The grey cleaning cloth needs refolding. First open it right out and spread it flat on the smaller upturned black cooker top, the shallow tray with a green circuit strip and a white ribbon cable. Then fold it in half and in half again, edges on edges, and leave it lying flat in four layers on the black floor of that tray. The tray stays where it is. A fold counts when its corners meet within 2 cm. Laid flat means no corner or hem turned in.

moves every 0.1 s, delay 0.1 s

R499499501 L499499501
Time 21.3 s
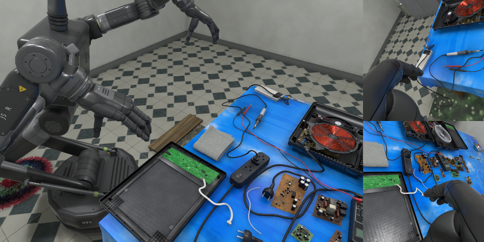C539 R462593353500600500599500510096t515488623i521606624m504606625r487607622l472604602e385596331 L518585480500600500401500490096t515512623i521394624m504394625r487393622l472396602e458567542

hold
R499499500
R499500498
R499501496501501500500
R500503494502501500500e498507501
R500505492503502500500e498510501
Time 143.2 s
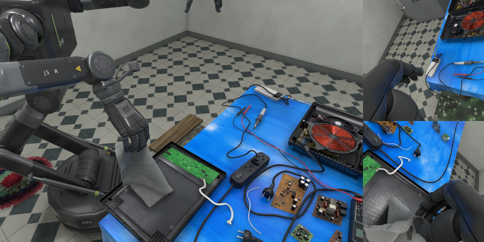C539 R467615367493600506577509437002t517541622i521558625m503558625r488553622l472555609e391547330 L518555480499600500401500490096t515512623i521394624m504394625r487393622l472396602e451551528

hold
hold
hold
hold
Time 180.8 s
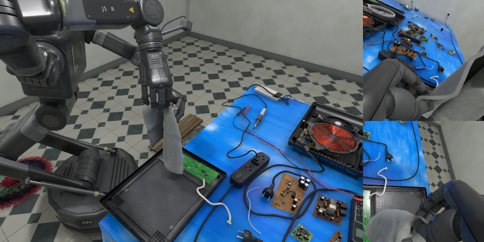C539 R485591382496599511529511405001t516542622i521558625m504556625r488552622l472555609e416528354 L489622404488551415402508519000t516461625i523447626m504449625r488453622l472451610e449620524

R484502493502490501500 L500483507514503485500e514470504
R484503493502490501500 L500483506513503485500e513469502
R483503493502489501500 L499483506513503486500
R483504493501489501500 L498484505513503486500
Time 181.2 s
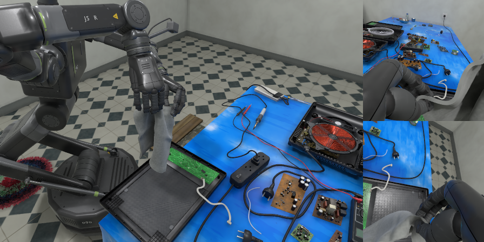C539 R479592379494599513542514410001t517541622i521558625m504556625r488552622l472555609e409534347 L490617407496566425406523525000t516461625i523447626m504449625r488453622l472451610e454609525

R483506494501490501500 L496484502513503486500
R482509495502490501500 L494485499513503485500
R482512495502490502500 L493486496513503485500e508465491
R482513495502489502500 L492487495514503485500e508457490
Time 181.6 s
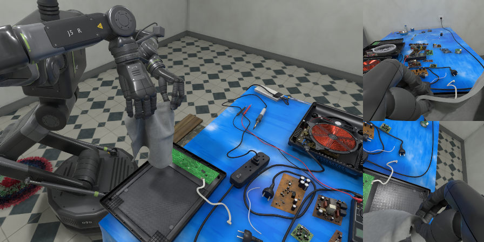C539 R473595377491599514554517417000t517541622i521558625m504556625r488552622l472555609e403544339 L490612408507578437412535533000t516461625i523447626m504449625r488453622l472451610e457599525

R482513495502489502500e489543483 L492486495513503486500e506453489
R482513495502490502500e489545485 L491487496513503486500e503460487
R484512496501491502500e492543488 L492488497512503487500
R486510498501491502500e490531492 L493490497511503488500
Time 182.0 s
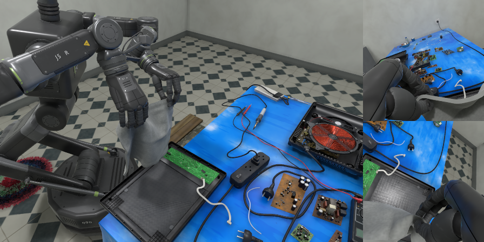C539 R466600374487598516564520426000t517541622i521558625m504556625r488552622l472555609e398560333 L488608407520585451421544543000t517461625i523447626m504450625r488453622l472451610e460584521

R487509498501491501500e481510497 L494490497510502489500
R485510497501491501500 L492489496511502488500
R485511496501492501500t499511496 L491489496511502488500
R489506497501495501500 L494492498507502492500
